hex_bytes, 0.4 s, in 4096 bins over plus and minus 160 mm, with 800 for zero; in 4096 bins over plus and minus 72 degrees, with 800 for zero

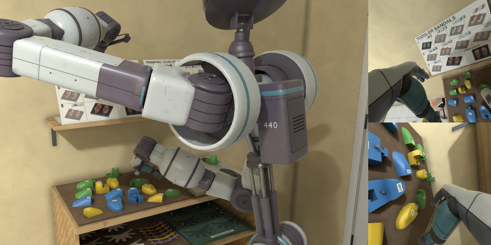R -158 599 1566, 43 74 51, -75 -1 66, 62, tips 21 2 153, 21 114 155, 9 54 92. L -348 167 1350, 0 100 0, 77 0 -64, 119, tips 22 14 152, 30 -130 154, 6 -130 154. Camera 688, 0 22 98, 100 0 0

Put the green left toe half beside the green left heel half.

832B907E58F08099087B0800800800800800800800800800800800800800800800000800800800800800800800800800
